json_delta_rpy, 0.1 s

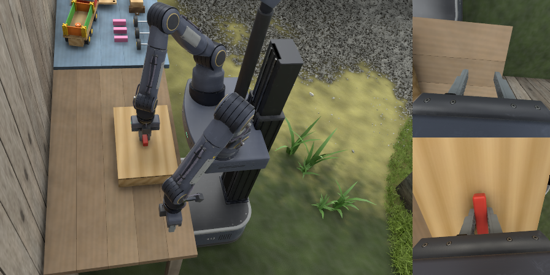R 349 24 78, 0 0 -100, -100 0 0, 22. L 300 440 131, 0 0 -100, 0 100 0, 50. Base. Camera 482 1043 1439, -23 -58 -79, -97 19 14

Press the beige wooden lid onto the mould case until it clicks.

{"right": {"position": {"x": 0.0, "y": 0.1, "z": -1.3}, "grip": 0.12}}
